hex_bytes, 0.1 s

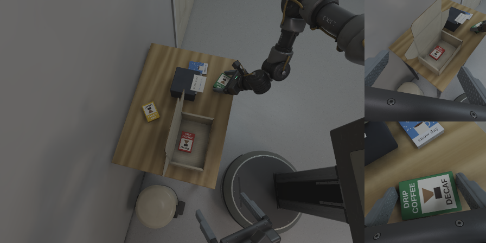R 161 936 472, -57 72 39, 55 -1 83, 93. L 81 550 -45, -42 61 68, 91 29 30, 110. Base. Camera 953, -2 96 28, 100 2 0

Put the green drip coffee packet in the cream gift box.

8008008008008008002AA800800800800800800000800800800
